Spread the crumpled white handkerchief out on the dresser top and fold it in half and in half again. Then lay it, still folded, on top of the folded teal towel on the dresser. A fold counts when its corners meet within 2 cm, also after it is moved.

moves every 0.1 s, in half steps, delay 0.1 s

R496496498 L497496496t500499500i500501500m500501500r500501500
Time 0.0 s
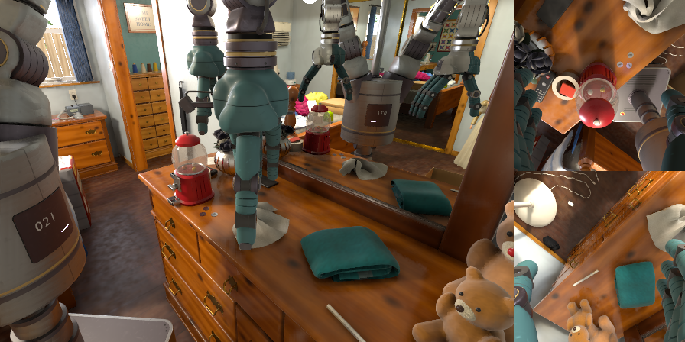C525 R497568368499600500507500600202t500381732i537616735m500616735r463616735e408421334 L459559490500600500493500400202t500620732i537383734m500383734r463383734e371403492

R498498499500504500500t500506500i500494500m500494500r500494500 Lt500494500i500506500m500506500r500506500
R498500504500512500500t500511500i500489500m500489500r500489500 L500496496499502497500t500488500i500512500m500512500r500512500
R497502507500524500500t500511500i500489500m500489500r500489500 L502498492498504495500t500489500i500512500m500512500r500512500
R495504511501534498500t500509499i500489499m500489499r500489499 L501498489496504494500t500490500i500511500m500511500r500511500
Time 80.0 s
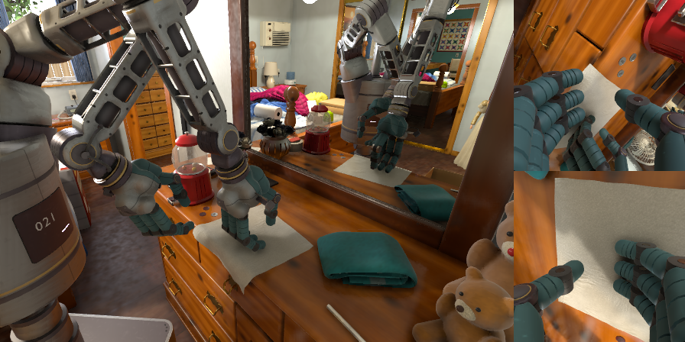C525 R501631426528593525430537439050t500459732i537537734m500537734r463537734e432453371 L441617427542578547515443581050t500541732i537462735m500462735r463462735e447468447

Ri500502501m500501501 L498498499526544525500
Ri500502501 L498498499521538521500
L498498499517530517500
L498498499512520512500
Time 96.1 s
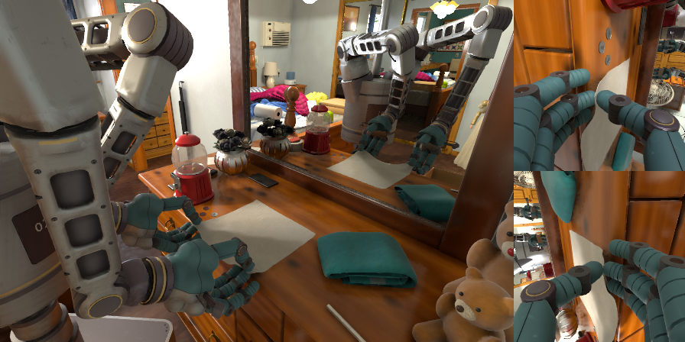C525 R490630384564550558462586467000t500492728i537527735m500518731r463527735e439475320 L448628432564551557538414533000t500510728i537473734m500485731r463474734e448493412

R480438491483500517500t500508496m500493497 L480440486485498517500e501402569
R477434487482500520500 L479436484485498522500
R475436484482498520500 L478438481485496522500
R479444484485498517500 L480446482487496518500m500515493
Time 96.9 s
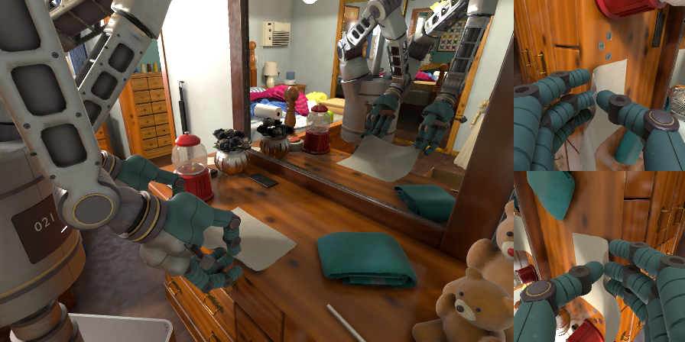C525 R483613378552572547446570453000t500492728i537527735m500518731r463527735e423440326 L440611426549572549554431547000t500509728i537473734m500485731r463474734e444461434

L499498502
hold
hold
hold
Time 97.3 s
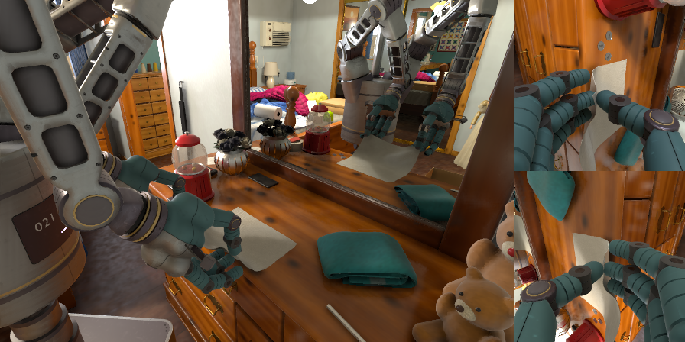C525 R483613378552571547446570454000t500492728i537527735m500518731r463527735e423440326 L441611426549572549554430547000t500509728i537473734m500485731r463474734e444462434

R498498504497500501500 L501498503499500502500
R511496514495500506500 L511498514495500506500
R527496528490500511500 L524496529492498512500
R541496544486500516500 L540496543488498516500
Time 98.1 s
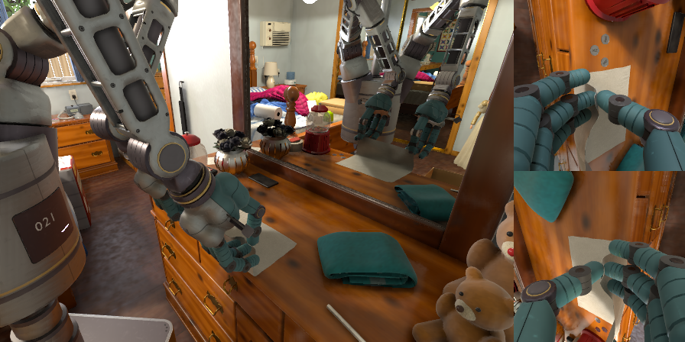C525 R495614390538585536436552444000t500492728i537527735m500518731r463527735e422437336 L452612438534585540564448556000t500509728i537473734m500485731r463474734e438450463

R544512538483500518500 L543512540483500518500
R542516533483500517500 L541518539481500517500
R538520536485502517500 L540520541482500516500
R538524538486500516500 L539522540482500516500
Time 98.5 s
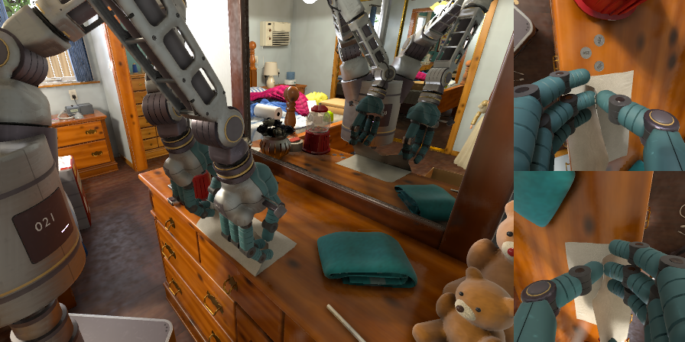C525 R504618398523594523429533438000t500492728i537527735m500518731r463527735e429447332 L461617447519594529571466562000t500510728i537473734m500484731r463474734e430445482

R535526534487500514500 L536524537483500517500e490528564
R529524527488500512500 L530522530485500513500e494530555
R523516522491500509500 L520516523489500510500
R510506511 L511504510494500504500
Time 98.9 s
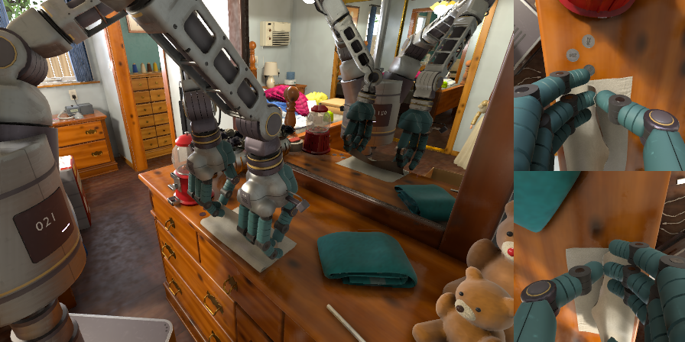C525 R512624405511599513426517435000t500492728i537527735m500518731r463526735e437462338 L469623454507598518574483564000t500509728i537473734m500484731r463474734e427449495

Rm500493497
hold
hold
Rm500493497 L498498499
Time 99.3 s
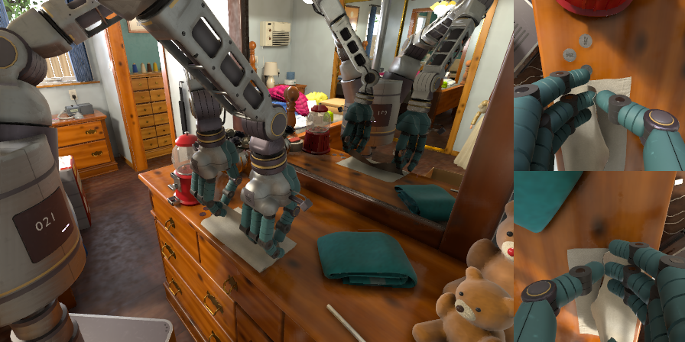C525 R512624406511599512426516435000t500493727i537527735m500519731r463526735e439464340 L470623454506598516574485565000t500509728i537473734m500484731r463474734e426450498

hold
L499498497
R498498495
hold
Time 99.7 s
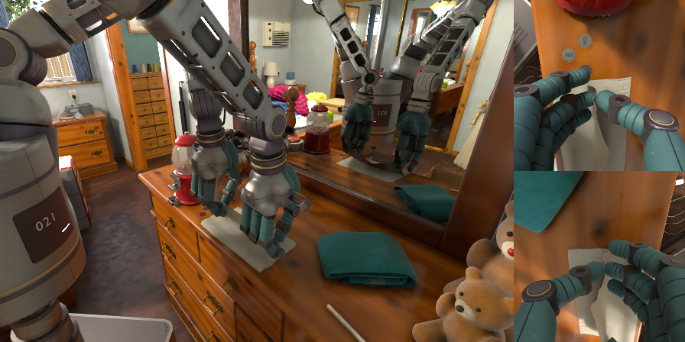C525 R512625406511599512426516435000t500494727i537527735m500519731r463526735e439464340 L470623455506598517575484565000t500509728i537473734m500484731r463474734e426450498

L497498496
hold
hold
R499496497
hold
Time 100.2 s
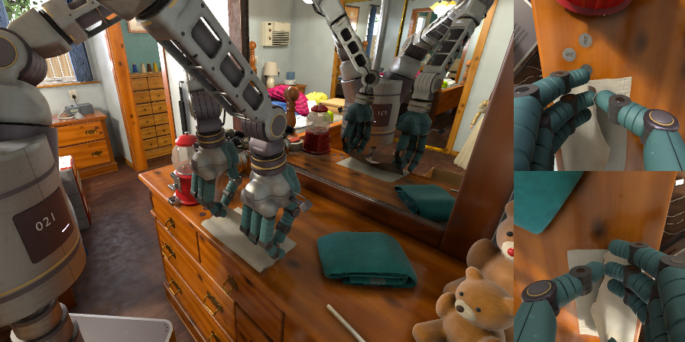C525 R512625406511599512426516435000t500494727i537527735m500520731r463526735e439464340 L470624454506598517575484565000t500509728i537473734m500484731r463474734e427450498

R504496502497500501500 L503496504497500501500
R514500513496500505500 L511500514496500505500
R523502522494500508500 L518502524492500507500
R528506524491500509500 L521504525490500507500
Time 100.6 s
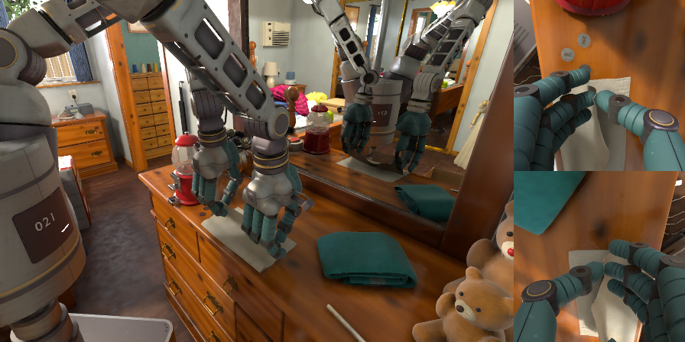C525 R514625407509599511426514435000t500494727i537527735m500520731r463526735e440466342 L471624456505599515575486565000t500509728i537473734m500484731r463473734e426451499

R530506525492502507500 L521504525490500507500
R526504525493500506500 L518504524490500507500
R523506522493500506500 L515506520492500507500
R520510518493500506500 L513510519493500506500
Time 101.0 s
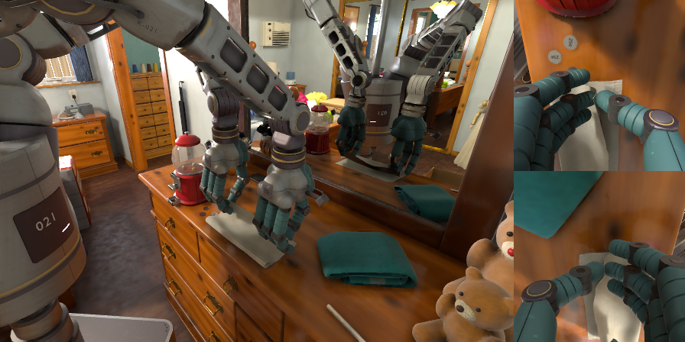C525 R520627413502600505425504434000t500494727i537527735m500520731r463527735e443478351 L476625461499600508576496565000t500509728i537473734m500484730r463473734e424455507

R517514515494500504500 L513514515492500503500
R515516511494500504500 L512516512492500503500
R513516510494500504500 L507516512494498504500
R511516510495500502500 L506516511494498504500
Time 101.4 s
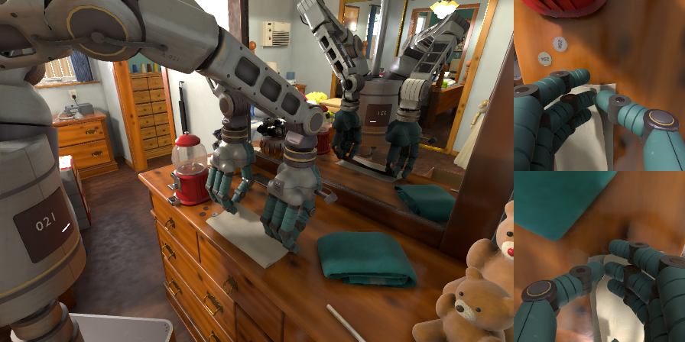C525 R525630416495600499425496434000t500494727i537527735m500520731r463527735e446493363 L479629465493600501576504565000t500509728i537473734m500484730r463474734e424463514

R507512508497500501500 L505512509
hold
hold
hold
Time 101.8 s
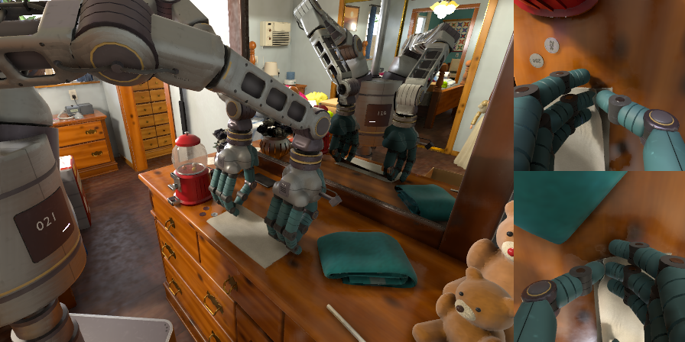C525 R526633418493600497425493434000t500494727i537527735m500520731r463526735e446498366 L480632467492600499575507566000t500509728i537473734m500484730r463474734e424466515

hold
hold
hold
L498494499
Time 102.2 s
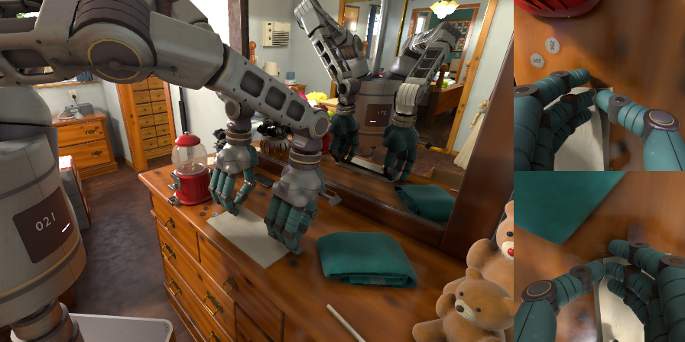C525 R526633418494600497425493434000t500494727i537527735m500520731r463526735e446497366 L480632466492600499575506566000t500509728i537473734m500484730r463474734e424466515

hold
hold
hold
R498496499t500479505i500496500m500504504r500497500 Lt500518504i500503500m500491504r500503500
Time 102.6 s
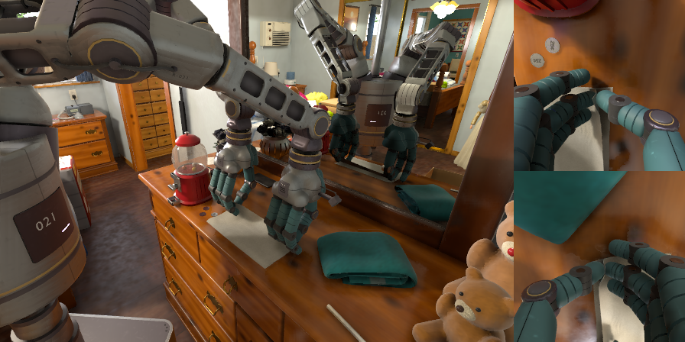C525 R526633418494600497425494434000t500494727i537527735m500520731r463526735e446497366 L480631466492600499575506566000t500509728i537473734m500484730r463474734e424465515

R500496500t500468506i500502500m500511505r500502500 L500496500t500528505i500497500m500483505r500497500
R501496503t500460505i500508500m500519505r500508500 L504496502t500537504i500492500m500474505r500491500
R503496504t500479502m500513501r500509500 L503496504t500527502i500485500m500478502r500485500
R503496504t500494500m500506499r500507500 L503498504499500502500t500514500i500487500m500488500r500487500
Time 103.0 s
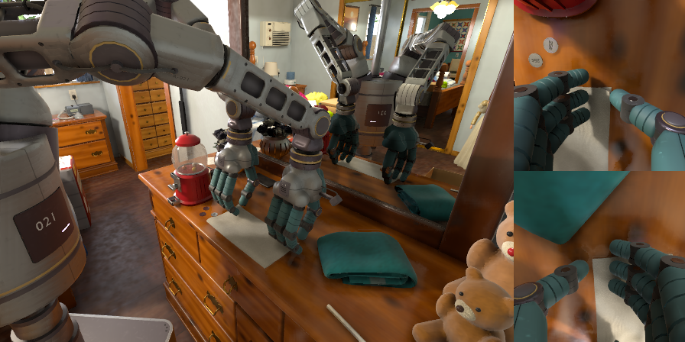C525 R527633419494600497425493434047t500459733i537532735m500535736r463532735e446498367 L481632467492600499575506566051t500542732i537467734m500462736r463466734e424466515

R503496504 L504496502t500503499m500496499
R501496503 L504496502
R501496503t500502500 L503498504
R503496504 L503498504
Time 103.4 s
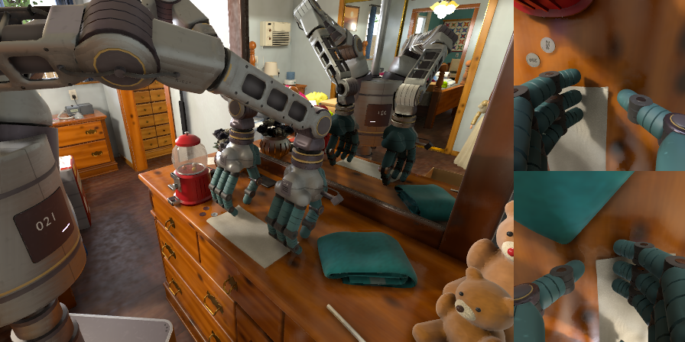C525 R528633419494600497425493434046t500461732i537534735m500535735r463535735e446499368 L482632468491600499575507566058t500545732i537459734m500458735r463459735e424467516

R504496506 L505496504
R506496507 L506496505
R508494506 L507496508
R508496506 L507496508
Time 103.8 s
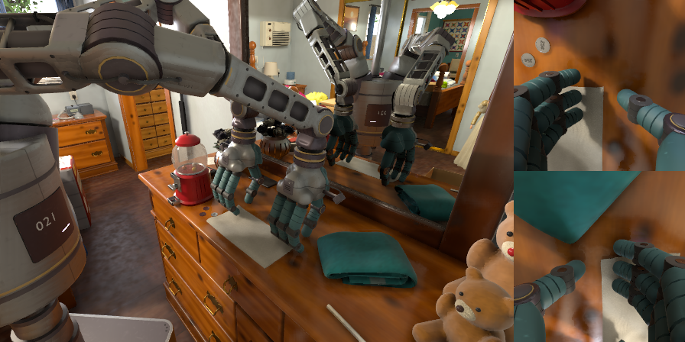C525 R530633421493600497425493434045t500462732i537534735m500535735r463535735e445502370 L483632469491600499575507566058t500544731i537458734m500458735r463458735e424467516

R508494506 L509494509
R508488506 L510488507
R508480506 L510480507
R503468504 L506468505
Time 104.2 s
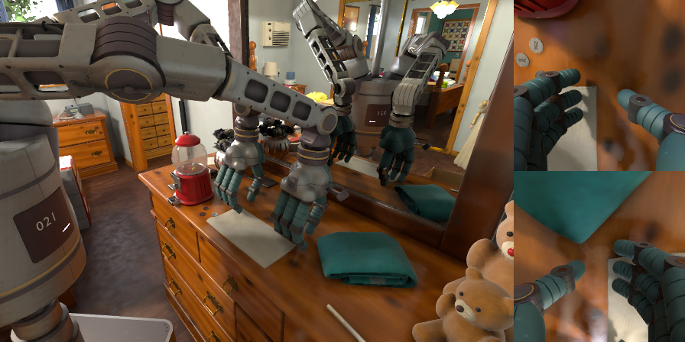C525 R533632423493600497425493434045t500462732i537534735m500535735r463535735e445506374 L486630472491600499575508566058t500544731i537458734m500458735r463458735e424468517

R496452498 L502456501
R488440488502500496500 L500444491501494498500
R479436479505500494500 L501440485501486498500e489472495
R470446470510500493500e501416417 L501450478503478499500e495480491
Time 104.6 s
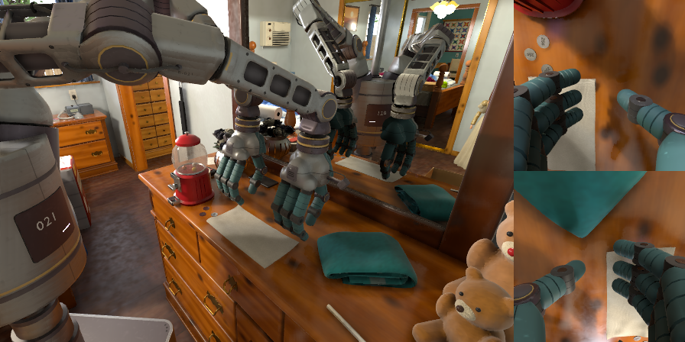C525 R532622422496600498425495434045t500462732i537534735m500535735r463535735e445498371 L487621471492600498573507568058t500544731i537458734m500458735r463458735e421462517

R464464463512500493500 L503466475503474499500
R461478460513500491500 L505476471501470498500
R459480456513500491500 L504478469502468496500
R450476450516500490500 L501474465502462496500
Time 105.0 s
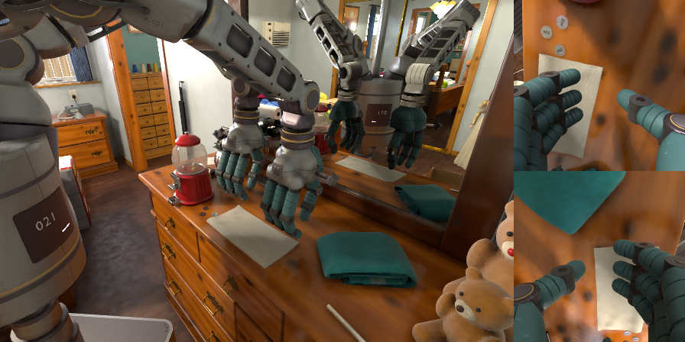C525 R525616415505600506425507434045t500462732i537534735m500535735r463535735e443477352 L488614466494600498557505582058t500544731i537458734m500458735r463458735e420456514

R444474441518500486500 L502470459504458497500
R437476431520500485500 L505468452504452497500
R431480426521498483500 L504470449504448495500
R430486423521498483500 L506472450503446495500
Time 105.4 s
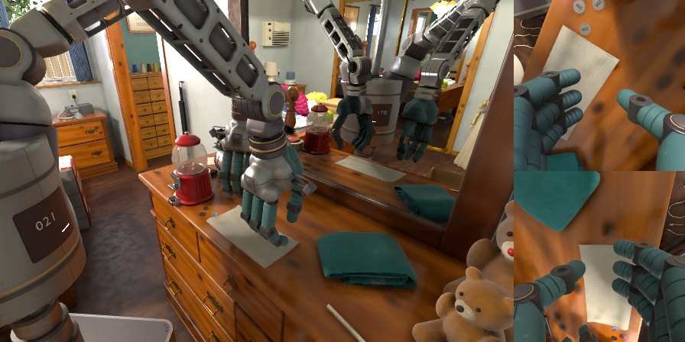C525 R513611403518597519427526437045t500462732i537534735m500535735r463535735e434458330 L489609457498600499525502597058t500544731i537458734m500458735r463458735e421449507

R430490423522498482500e446444431 L505474452502444496500
R432496424520500481500 L506478454500446500500
R432502428517500482500 L508482455500448500500
R432506428517500482500 L507484457500446500500e518496462
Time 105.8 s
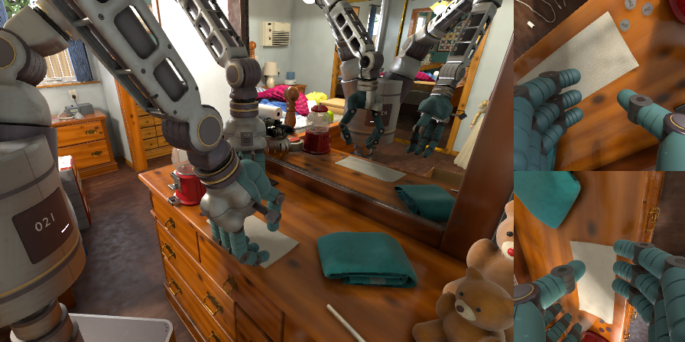C525 R499609387534587535434548443045t500462732i537534735m500535735r463535735e422441319 L491604447500600500483500599058t500544731i537458734m500458735r463458735e422443497

R432510428517500482500e490498473 L508486455500446500500e518498462
R437510431517500483500e496518447 L506488459500450500500e515498463
R446510437514500484500e499528442 L505488461500458500500e513500467
R457506455510500487500 L504490473500468500500e510500474
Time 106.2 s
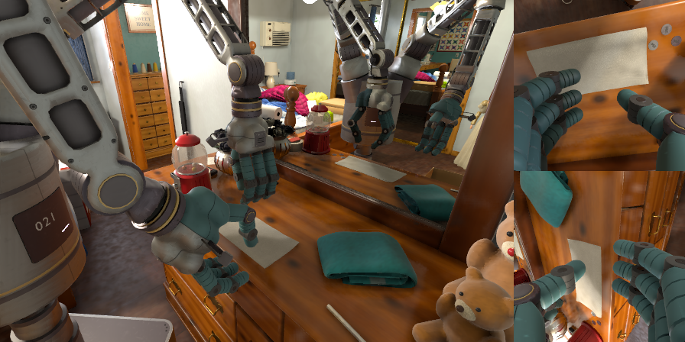C525 R487610372547576546443565450045t500462732i537534735m500535735r463535735e418437316 L493602438500600500446500584058t500544731i537458734m500458735r463458735e425441488

R470504470508500493500 L501492483500478500500e508502482
R486502487504498497500 L499496493500488500500e508504493
R495500497
R499498502500500500500 L500498500
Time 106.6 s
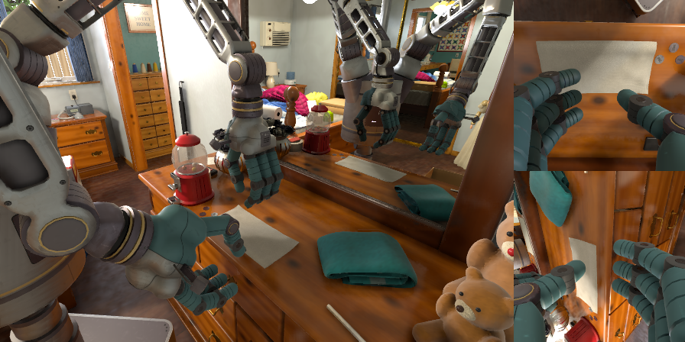C525 R482611366551570549447571454045t500462732i537535735m500535735r463535735e417441308 L493601434500600500434500575058t500544731i537458734m500458735r463458735e426440484

R499498502
hold
hold
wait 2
R498496504 L496496503
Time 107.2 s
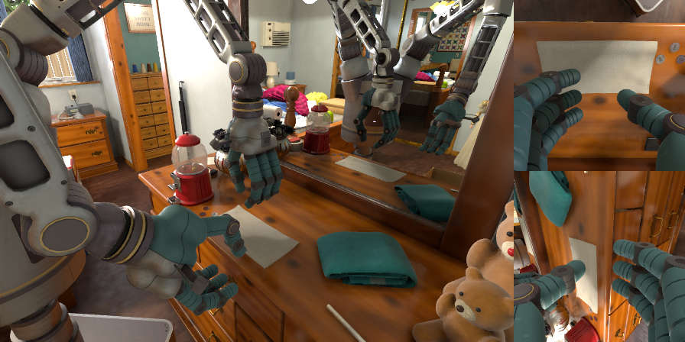C525 R482611366551570549447571454045t500462732i537535735m500535735r463535735e417441308 L493602434500600500434500575058t500544731i537458734m500458735r463458735e426440484

R497496505
hold
hold
L498500499
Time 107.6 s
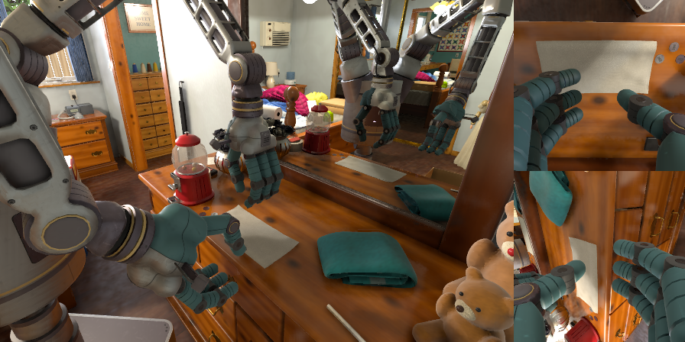C525 R482611367551570549447571454045t500462732i537535735m500535735r463535735e417441308 L493601434500600500434500575058t500544731i537458734m500458735r463458735e426440484

L496516498
L497536496
L498560495
L501576494499500497500
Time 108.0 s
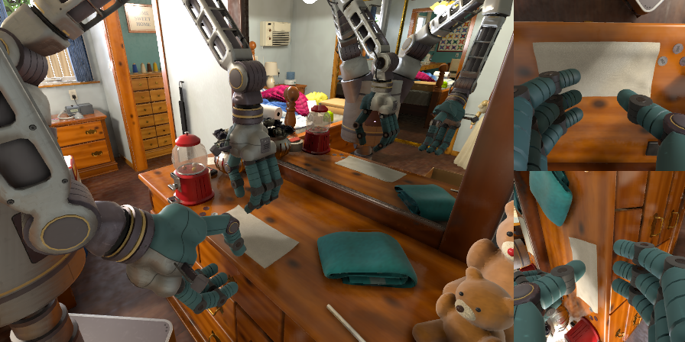C525 R482611367551570549447571454045t500462732i537535735m500535735r463535735e417441308 L493607434499600500434500575058t500544731i537458734m500458735r463458735e428442483

L499584493
L497580492
L496566494
L497552496
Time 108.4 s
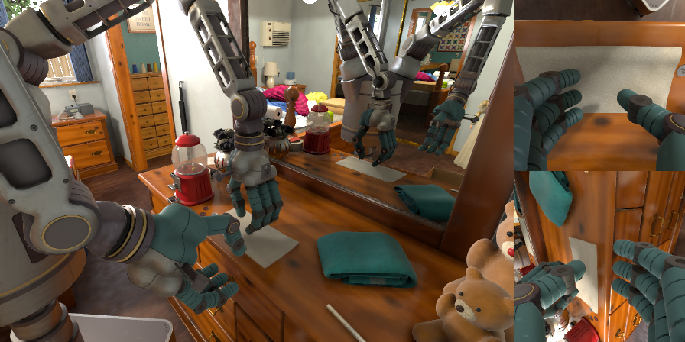C525 R482611367551570549447571454045t500462732i537535735m500535735r463535735e417441308 L494626432499600500434500575058t500544731i537458734m500458735r463458735e436453479

L498540499e519536493
L497532501e515532496
L497516501e511520496
Lt500500501e508516497
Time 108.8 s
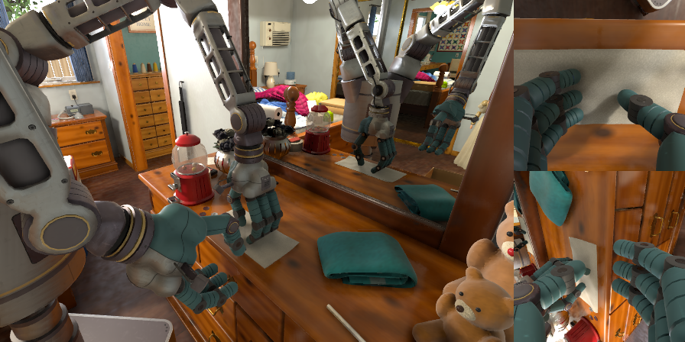C525 R482611367551570549447571454045t500462732i537535735m500535735r463535735e417441308 L494633432501600500434500575058t500545731i537459734m500459734r463459734e439459478

Lt500499500m500500501
Lt500496500i500502500m500502500r500501500
Lt500492499i500504500m500504500r500504500
L495512502t500483495i500509498m500509498r500508498
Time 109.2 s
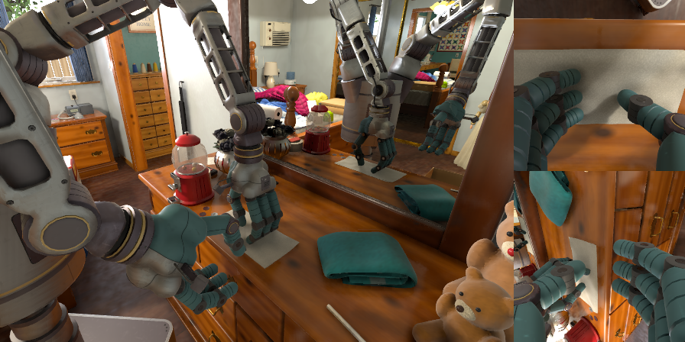C525 R482611367551570549447571454045t500462732i537535735m500535735r463535735e417441308 L494633432501600500434501575057t500544731i537459734m500459734r463460734e440459477

L495508502t500474492i500514497m500514497r500514497
Lt500476492i500514497m500514497r500514497
Lt500482495i500512498m500512498r500512498
Lt500488498i500510499m500510499r500510499
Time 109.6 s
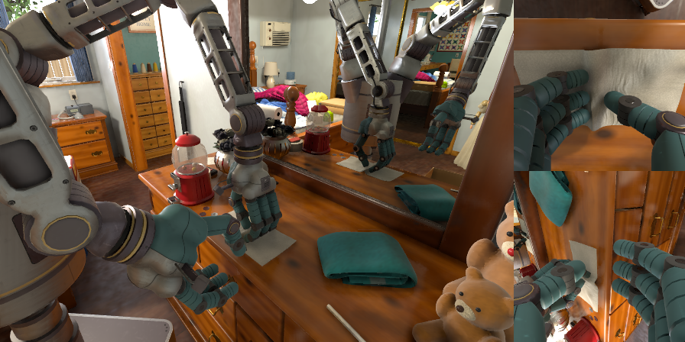C525 R482611367551570549447571454045t500462732i537535735m500535735r463535735e417441308 L494634432501600499434501575015t500518723i537475731m500474731r463475731e440459477

Lt500491499i500508499m500509499r500508499
Lt500491499i500507500m500510499r500507500
L496502503t500490497i500506499m500512498r500506499
Lt500489497i500506500m500513498r500506500
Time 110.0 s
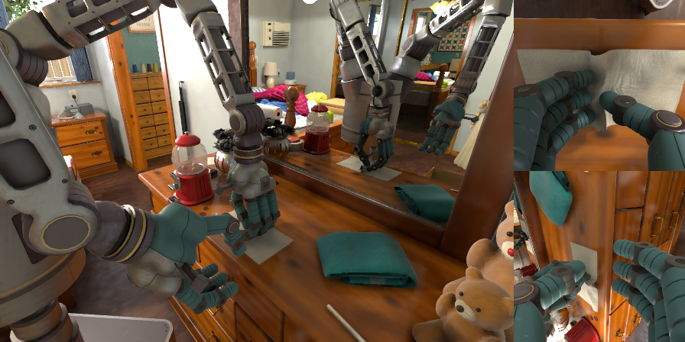C525 R482611367551570549447571454045t500462732i537535735m500535735r463535735e417441308 L494633432501600499434502575011t500514725i537483730m500475732r463483730e439459477

Lt500488495i500506499m500515497r500506499
Lt500488496
Lt500488495i500504499m500516496r500504499
Lt500488495i500504500m500517496r500503500
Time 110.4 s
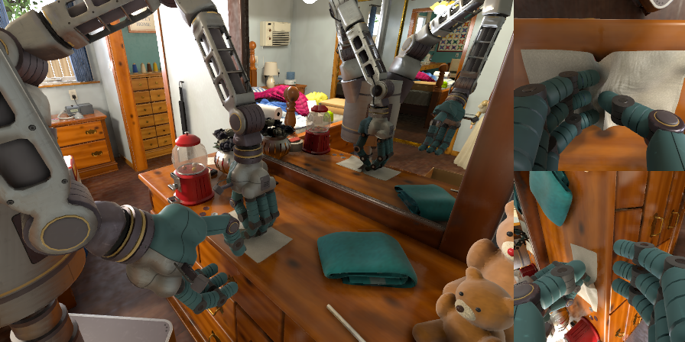C525 R482611367551570549447571454045t500462732i537535735m500535735r463535735e417441308 L494633432501600499434502575009t500512725i537488730m500475733r463488729e439459478

Lt500487495r500503500
Lm500518496
Li500503499m500519495r500503499
Lt500490496i500504499m500514497r500504500
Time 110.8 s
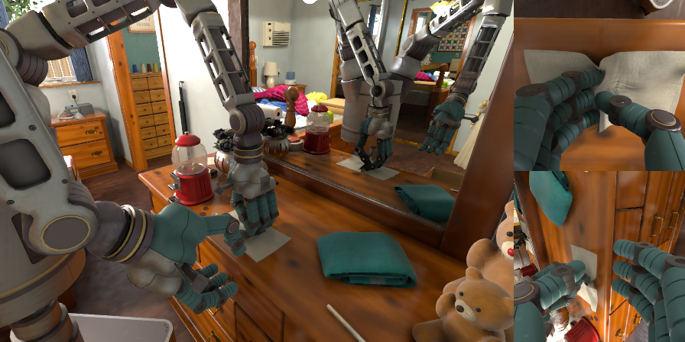C525 R482611367551570549447571454045t500462732i537535735m500535735r463535735e417441308 L494633432501600499434502575000t500508724i537492730m500481732r463492729e439459478

L496504500t500489496
Lm500515496
Lt500488495i500503500r500503500
Lt500487494m500516495r500503499
hold
Li500503499m500517495r500503499
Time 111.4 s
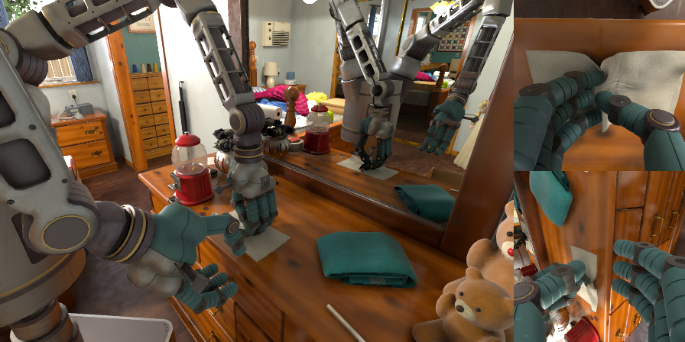C525 R482611367551570549447571454045t500462732i537535735m500535735r463535735e417441308 L494633432501600499434501575000t500508725i537496730m500482734r463496729e439459478

Lt500487494
hold
Lt500486494m500517495
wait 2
Lt500485493i500503499m500518494
Lr500502499
hold
